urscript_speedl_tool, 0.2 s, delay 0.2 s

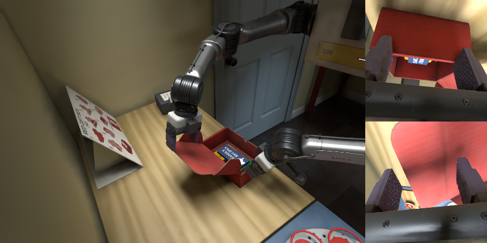R -50 477 506, -19 97 -14, 79 23 56, 76. L 202 610 493, -24 91 35, -82 0 -57, 84. Base. Camera 694, -6 62 78, 99 10 0

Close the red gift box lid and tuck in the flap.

speedl(in_tool([-0.004, -0.005, 0.069, 0.00, -0.01, -0.02]), a=5) # right
rq_move(49) # right
speedl(in_tool([0.009, 0.000, 0.022, -0.01, 0.00, -0.02]), a=5) # left
rq_move(27) # left
set_base([0.000, 0.000, 0.00])
